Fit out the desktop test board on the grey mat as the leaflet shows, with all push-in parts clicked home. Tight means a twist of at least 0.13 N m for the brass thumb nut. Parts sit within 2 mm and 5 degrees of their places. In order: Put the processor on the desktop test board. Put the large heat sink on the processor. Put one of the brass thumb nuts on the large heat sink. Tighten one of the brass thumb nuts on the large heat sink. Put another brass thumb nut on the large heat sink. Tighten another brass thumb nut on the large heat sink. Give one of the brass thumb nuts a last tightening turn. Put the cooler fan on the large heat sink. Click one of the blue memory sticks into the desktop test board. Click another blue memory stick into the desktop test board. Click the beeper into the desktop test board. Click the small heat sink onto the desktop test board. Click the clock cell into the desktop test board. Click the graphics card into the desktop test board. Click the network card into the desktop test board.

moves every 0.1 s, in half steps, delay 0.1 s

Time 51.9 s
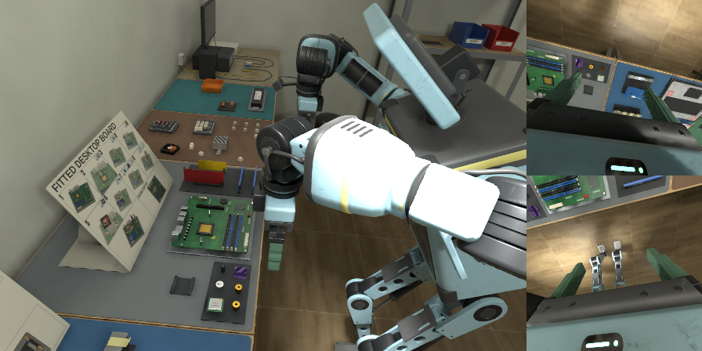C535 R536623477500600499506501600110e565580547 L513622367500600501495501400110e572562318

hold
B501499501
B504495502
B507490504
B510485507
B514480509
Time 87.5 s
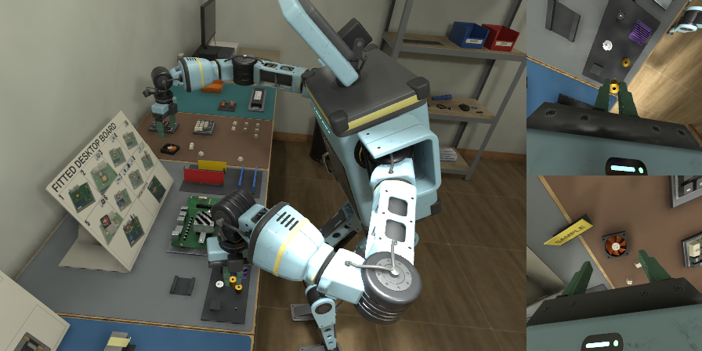C535 R417672561500600501527499596082e490610580 L491668386500600500598500519016e553623347

L453466587
L452478592
L451490593
L449502592e422504561
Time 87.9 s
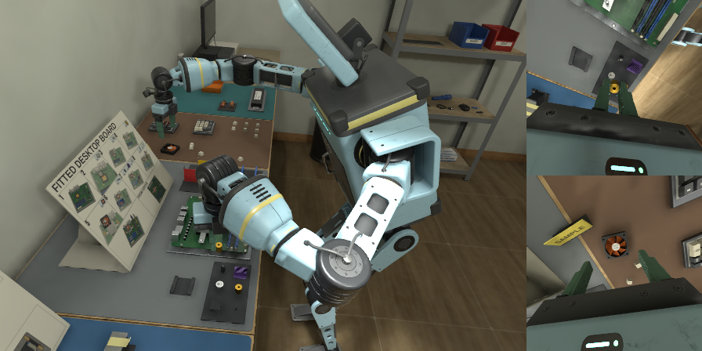C535 R417672561500600501527499596082e490610580 L479662408500600500598500520016e534625358

L452514589e431506563
L458536581e444514560
Re502492501 L465556569500498503500e463528552
L478560541e483530532
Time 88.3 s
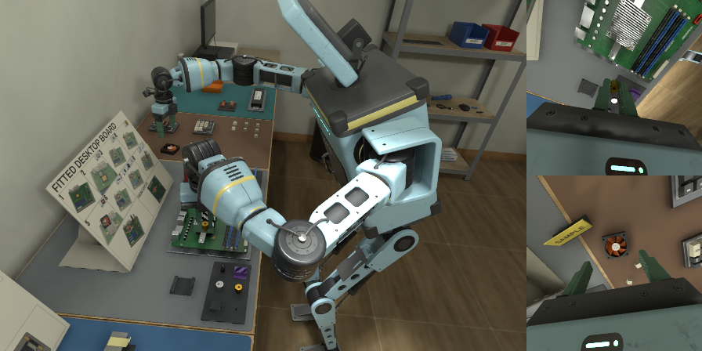C535 R416672561500600501527499596082e490610581 L470667424500600500598500520016e522628371

L492552514e499524512
L498532499
L501512498
hold
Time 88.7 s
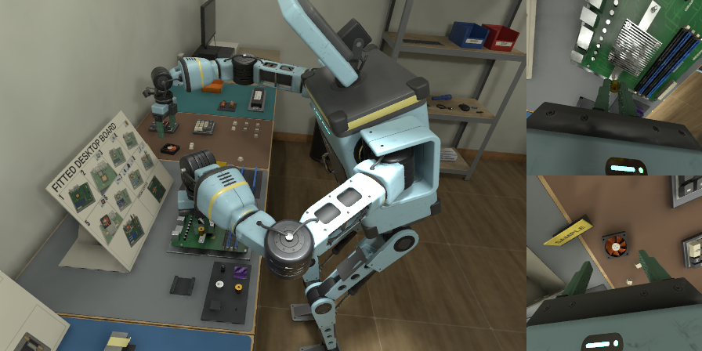C535 R417672561500600501527499596082e490609580 L468677428499600501598500520016e522632372

hold
L498508499
L497518500500500497500
L497524500
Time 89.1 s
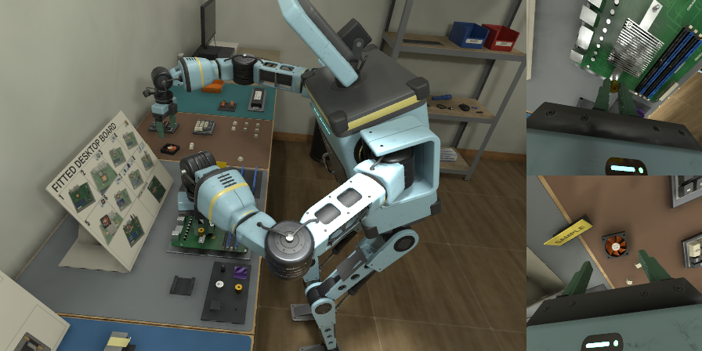C535 R417672561500600501527499596082e490609580 L468679428501600501598499520016e521633373

L499522502
L500514500
hold
hold
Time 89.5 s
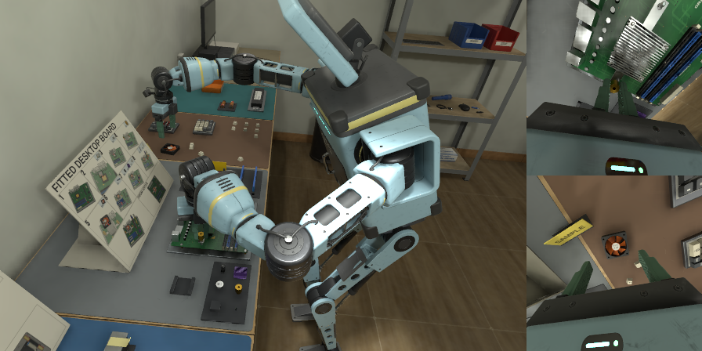C535 R417672561500600501527499596082e490609580 L468681428500600500598499520016e522634373

hold
L500504500502544501500
L500504500502590501500
L500504500501606498500e498486496
L499504502501606498500
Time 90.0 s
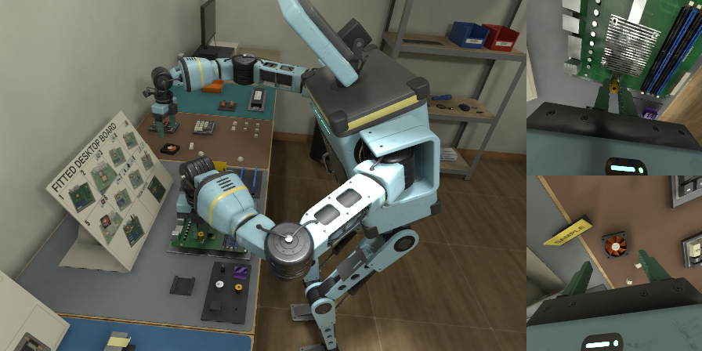C535 R417672561500600501527499596082e490609580 L468681428500600500595500469016e521632373

L499504502501606498500
L500504500501606498500e498486496
L500504500501606498500
L500504500501608498500
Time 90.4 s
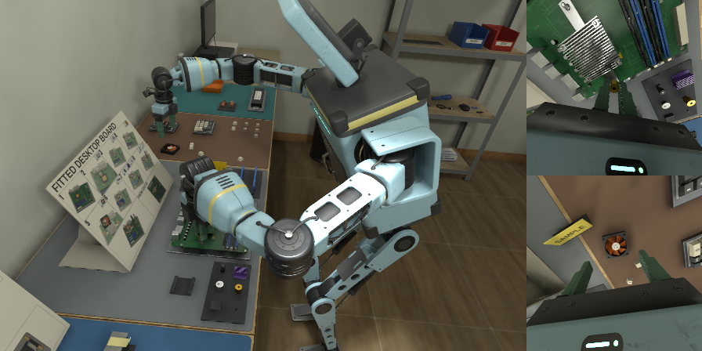C535 R417672561500600501527499596082e490609580 L468681428500600500553500416016e521629372

L499504502501606498500
L499504502501606498500e498490499
L499504502501608498500
L499504502501606498500
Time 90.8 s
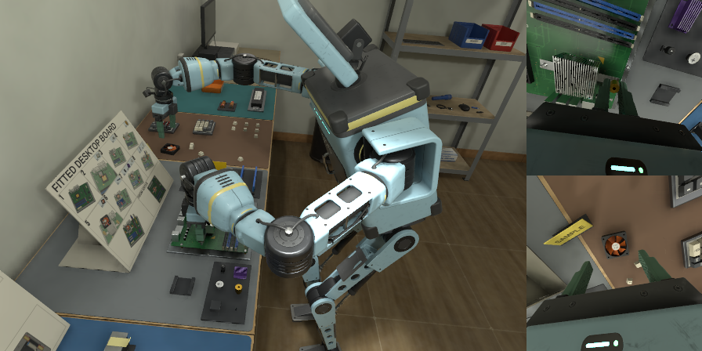C535 R417671561500600501527499596082e490609580 L468681428500600501468500405016e521628371

L499504502501606498500
L499504502501608498500e498488499
L499504502501608498500
L499504502501606498500
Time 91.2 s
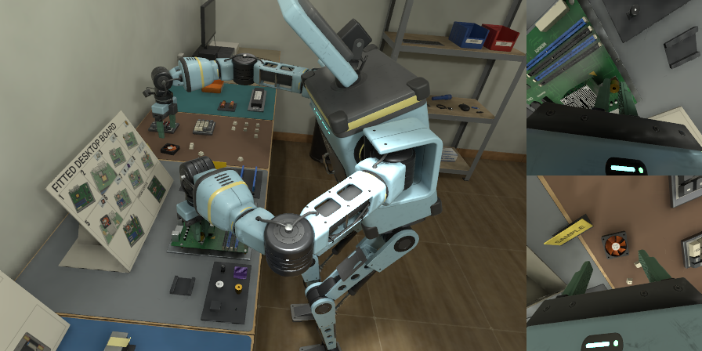C535 R417671561500600501527499596082e490609580 L468681428500600501410500457016e521626371

L499504502501604498500
L499504502501606498500e497490500
L499504502501608498500
L499504502501608498500
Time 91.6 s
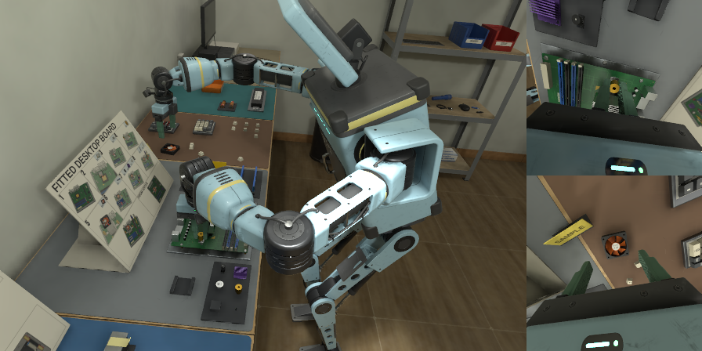C535 R417672561500600501527499596082e490609580 L468681428500600501403500524016e520624371

L499504502501606498500
L499504502501606498500e497488500
L499504502501606498500
L500504500501606498500
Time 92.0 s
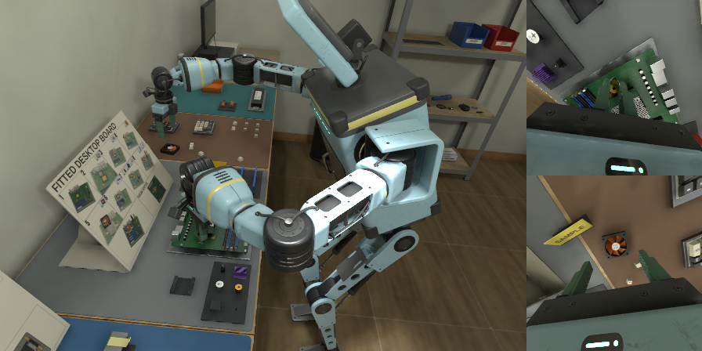C535 R417672561500600501527499596082e490609580 L468681428500600501450499586016e520622371

L500504500501606498500
L500504500501608498500
L499504502501606498500e499492502
L499504502501598498500
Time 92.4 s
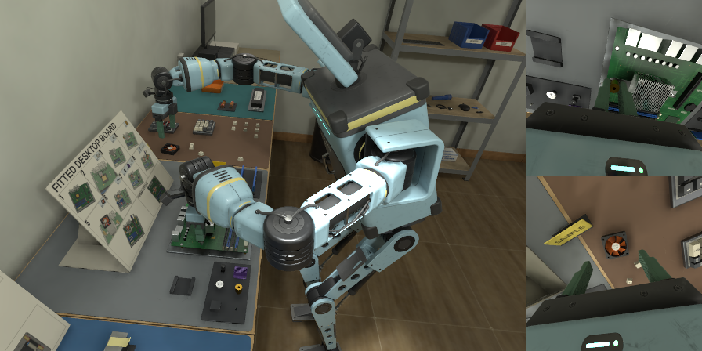C535 R417672561500600501527499596082e490609580 L468681428500600501526499597016e520621371

L500504500501564498500
hold
hold
hold
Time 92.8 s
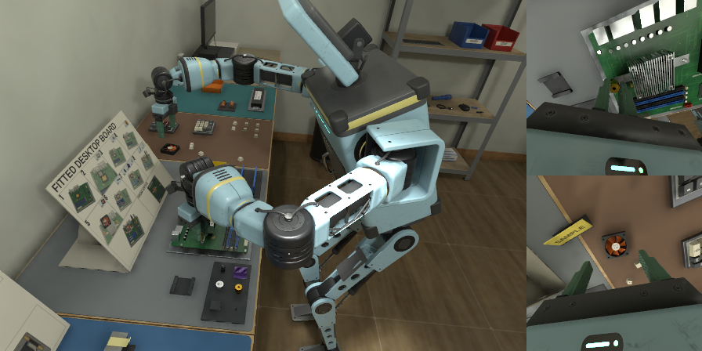C535 R417672561500600501527499596082e490609580 L468681428500600501559500580016e520621371

L500504500500454500510
L500504500500410500500e499504502
L500504500500392500500
L500500500500390500500
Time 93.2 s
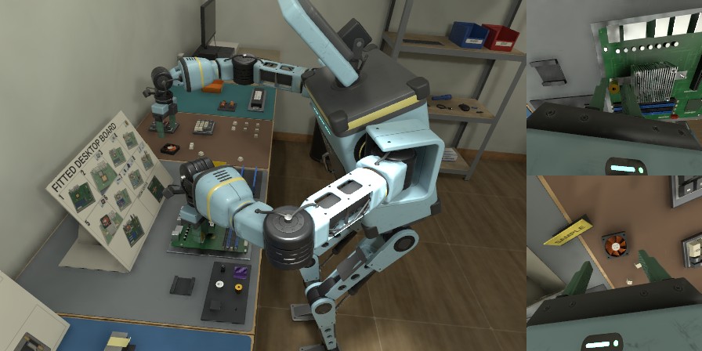C535 R416672561500600501527499596082e490609580 L468682428500600501521499598026e520622371

L502500501500390500500e499504502
L499498502500390500500
L500500500500392500500
L500500500498392499500
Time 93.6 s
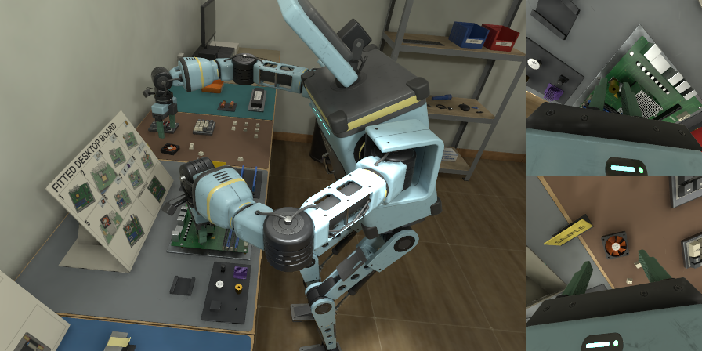C535 R417672561500600501527499596082e490609580 L468681428500600501442499581026e520623371

L500500500498390499500e499502502
L500500500500390500500
L500500500500392500500
L500502500500392500500
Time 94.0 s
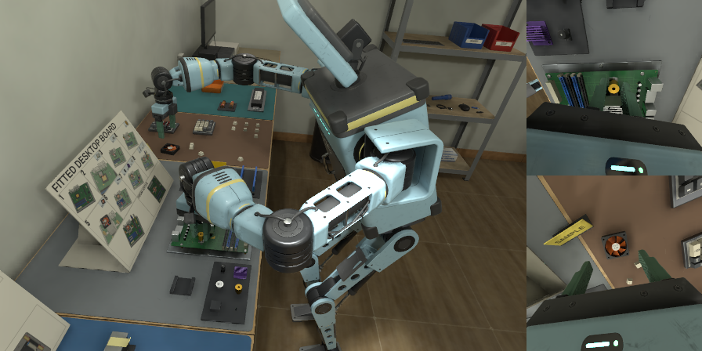C535 R417672561500600501527499596082e490609580 L468681428500600501401500513026e521625371

L500500500499390502500
L500500500498390499500e502504501
L500500500498392499500
L500500500500392500500
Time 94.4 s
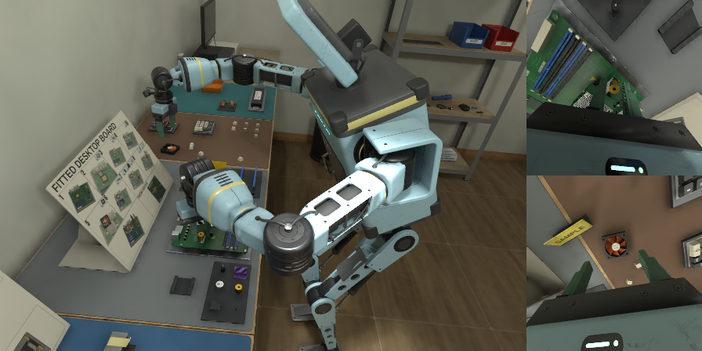C535 R416671561500600500527499596082e490609580 L468681428500600501423501436026e521626372

L502502501500392500500
L500500500500392500500e500506500
L500500500499390502500
L500500500497390500500
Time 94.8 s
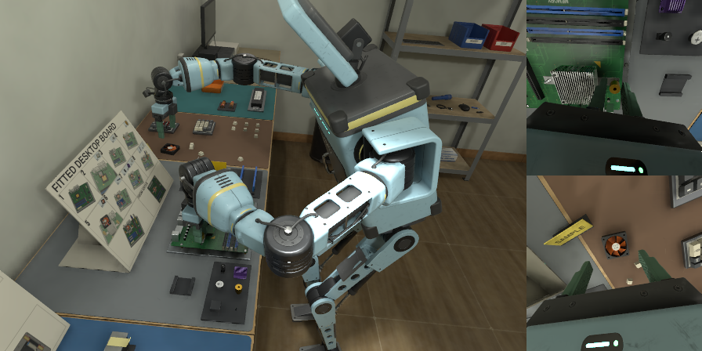C535 R417672561500600501527499596082e490609580 L468682428500600501495501400026e521629372

L500500500498392499500
L500500500500392500500e502508501
L500500500500392500500
L498500499499392502500
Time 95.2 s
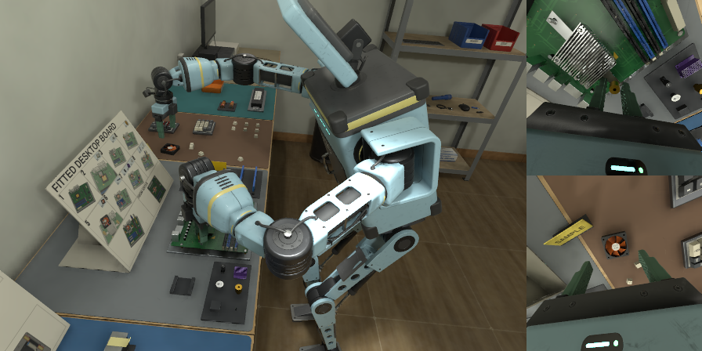C535 R416672561500600501527499596082e490609580 L468682428500600501569500428026e521631372

L500502500499390502500
L502500501500390500500e503508502
L500500500500392500500
L500500500500408500475
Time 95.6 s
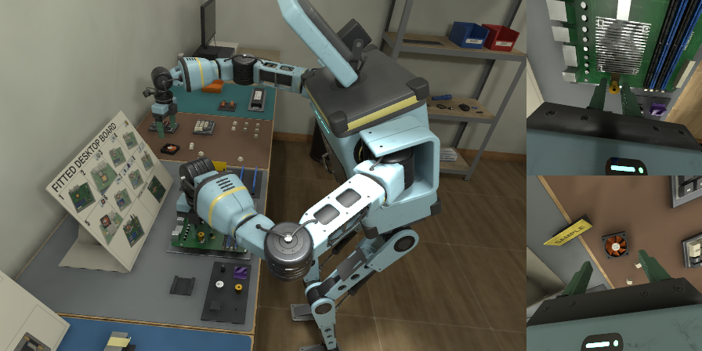C535 R416671561500600500527499596082e490609580 L468681428500600501600500502026e522633373

L500502500500482500500
L500500500500564500500
L500500500500602500500e496482495
L500500500500610500500
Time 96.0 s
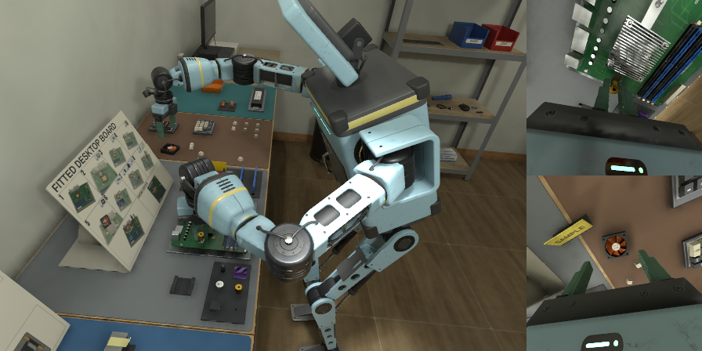C535 R417672561500600501527499596082e490609580 L468682428500600501600500497016e522633373

L500500500500610500500
L500500500501610498500
L500500500501610498500e497486498
L500500500501610498500
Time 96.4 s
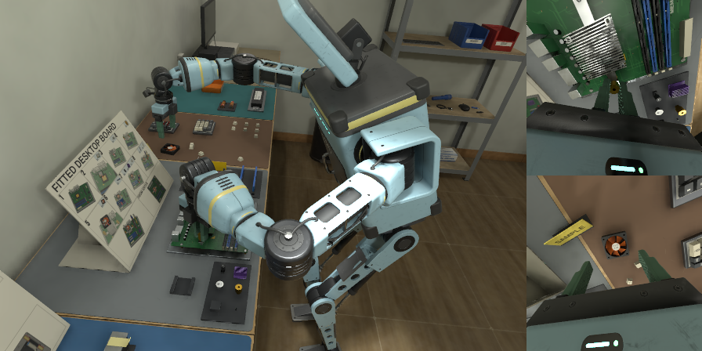C535 R417672561500600501527499596082e490609580 L468682428500600500557500418016e521630372

L499500502501608498500
L499500502501610498500e498486499
L499500502501610498500
L499500502501612498500
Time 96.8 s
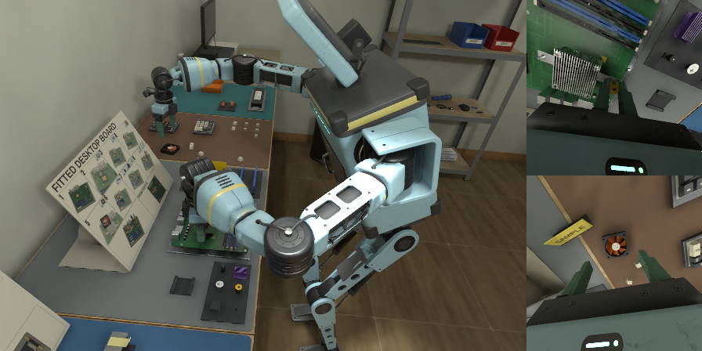C535 R417671561500600501527499596082e490609580 L468682428500600501489501401016e521628372

L499500502501610498500
L499500502501610498500e497486498
L499500502501610498500
L499500502501610498500
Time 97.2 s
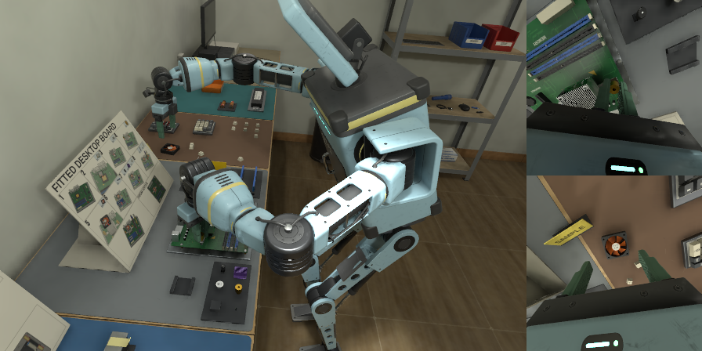C535 R417672561500600501527499596082e490609580 L468682428500600500419500442016e521626371

L499500502501610498500
L499500502501610498500
L499500502501610498500e497488500
L500500503501608498500
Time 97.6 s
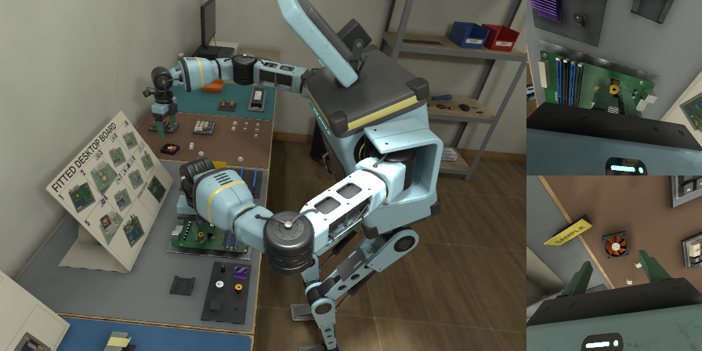C535 R417672561500600501527499596082e490609580 L468682427500600500405500530016e520624371

L500500503501610498500
L500500503501612498500
L500500503501610498500e499492502
L502500501501610498500
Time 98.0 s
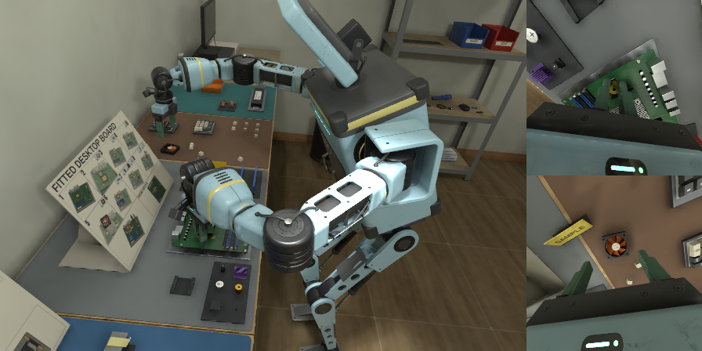C535 R417672561500600501527499596082e490609580 L468682428499600500449499586016e520623371

L502500501501610498500
L502500501500610497500e496490502
L500500500500610497500
L500500500500604497500
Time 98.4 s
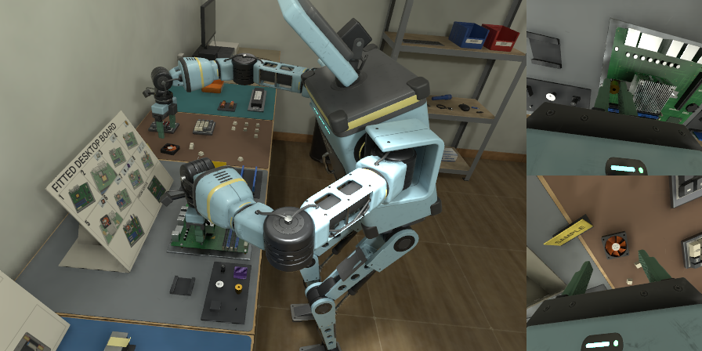C535 R417672561500600501527499596082e490609580 L468682428499600501538499593016e520621371

L500500500500566497500
hold
hold
hold
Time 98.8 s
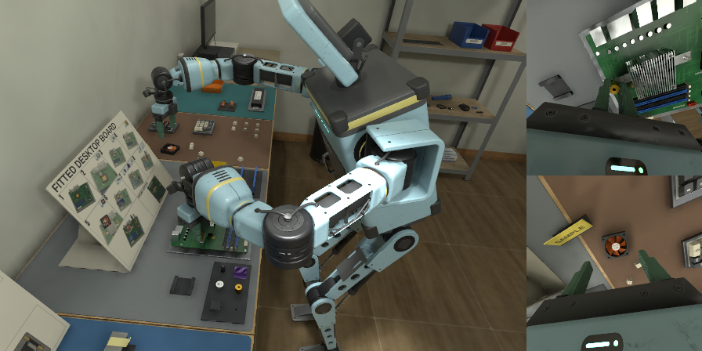C535 R417672561500600501527499596082e490609580 L468682428500600501563500578016e520621371

L500500500500454500510
L500500500500408500500e500500500
L500500500498392499500
L500500500498390499500
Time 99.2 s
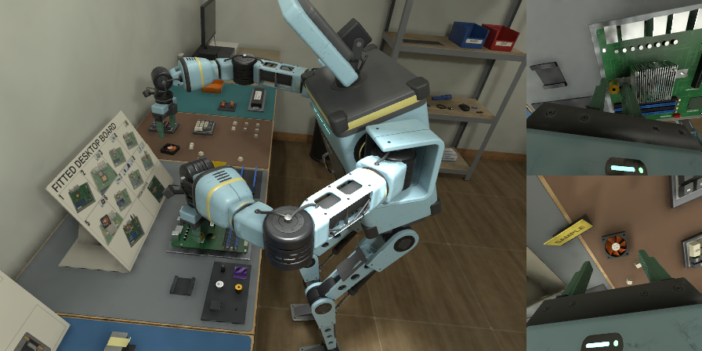C535 R417672561500600501527499596082e490609580 L468682428500600501524499597026e520621371

L500500500500390500500
L500500500500390500500e501504498
L500500500500390500500
L500500500497390500500
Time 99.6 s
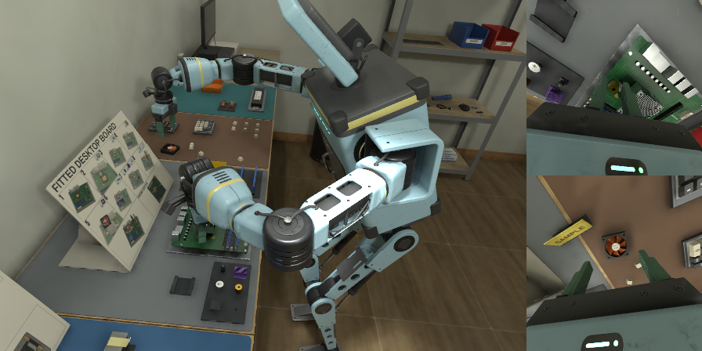C535 R417672561500600501527499596082e490609580 L468682428500600501445499583026e520623371

L500500500497390500500
L502500501500390500500e502506501
L500500500500390500500
L500500500500390500500
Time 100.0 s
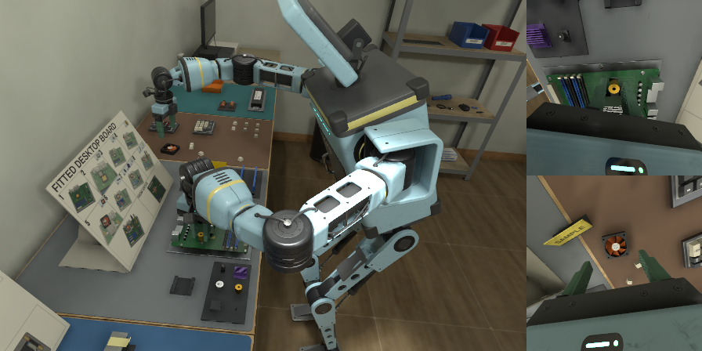C535 R416671561500600500527499596082e490609580 L468682428500600501401500515026e521625371

L500502500500390500500e500506500
L500500500499390502500
L500498500497390500500
L500500500498390499500
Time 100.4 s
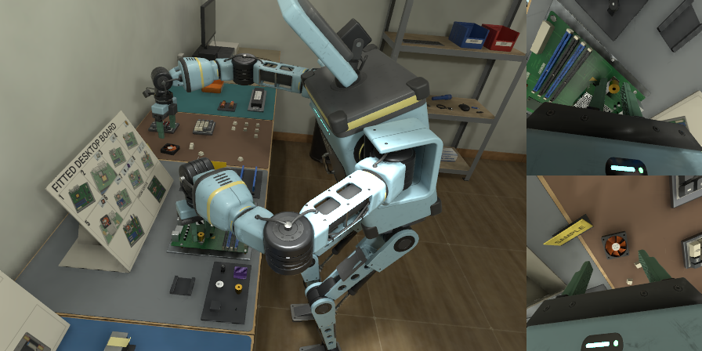C535 R417672561500600501527499596082e490609580 L468682428500600501422500437026e521627371

L500500500500390500500e502506501
L500502500500392500500
L500500500500392500500
L500500500500390500500
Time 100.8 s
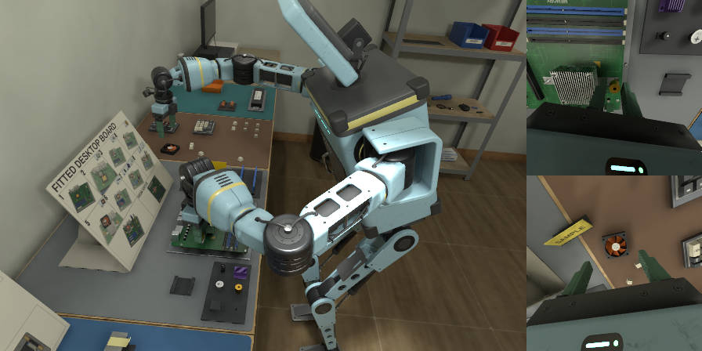C535 R417672561500600501527499596082e490609580 L468682428500600501494501400026e521629372

L500500500499390502500e500506500
L500500500499392502500
L500498500500392500500
L500500500500390500500
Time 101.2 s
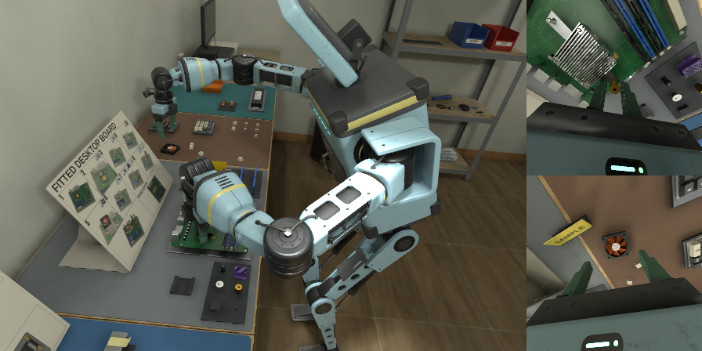C535 R417672561500600501527499596082e490609580 L468682428500600501569501427026e521631372

L500502500500390500500e502510504
L500500500500390500500
L500498500498390499500
L503502500498404499475
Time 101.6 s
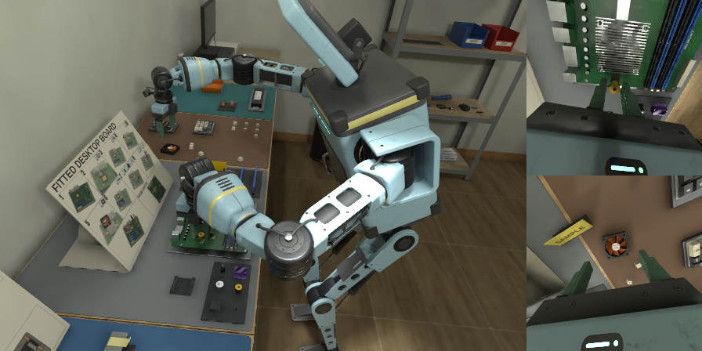C535 R416672561500600500527499596082e490609580 L468682428500600501600500502026e522634373

L500500500500482500500e500498497
L500500500502564501500
L500500500500602500500
L500500500500610500500
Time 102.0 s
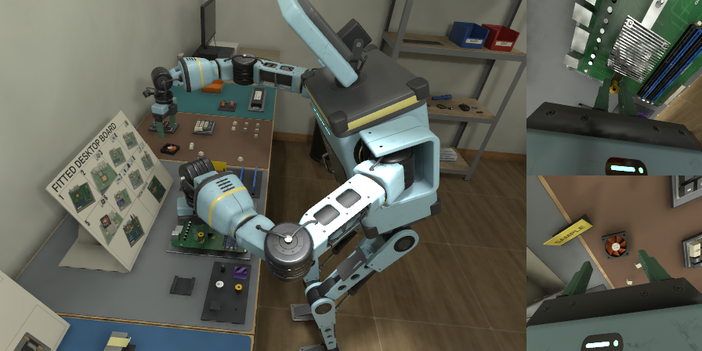C535 R417672561500600501527499596082e490609580 L468682428500600501600500497016e522633373

L500500500500608500500e498484496
L500500500501610498500
L500500500501610498500
L500500500501610498500e498488499
